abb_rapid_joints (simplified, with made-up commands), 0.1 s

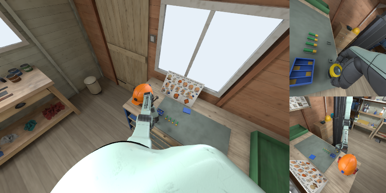R joints 42 37 37 -17 -107 153, 397 -384 59, 0 -1 -100, -97 24 0, 47, tips 19 23 148, 31 89 150, 8 89 150, -14 52 67. Torso joints 787. Base. Head -36 52. Camera 92 -45 980, 50 -36 -78, -59 -81 0
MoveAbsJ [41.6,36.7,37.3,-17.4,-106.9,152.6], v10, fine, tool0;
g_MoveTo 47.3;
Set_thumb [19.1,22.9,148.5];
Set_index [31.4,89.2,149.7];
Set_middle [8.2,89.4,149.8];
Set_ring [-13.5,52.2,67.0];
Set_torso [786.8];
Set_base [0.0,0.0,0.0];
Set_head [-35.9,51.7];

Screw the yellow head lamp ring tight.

MoveAbsJ [42.9,39.2,32.6,-13.9,-106.4,157.3], v200, fine, tool0;
g_MoveTo 32.5;
Set_thumb [20.5,35.0,146.6];
Set_index [30.6,83.6,148.8];
Set_middle [8.1,83.8,148.5];
Set_ring [-13.5,52.2,66.9];
Set_head [-35.7,51.7];
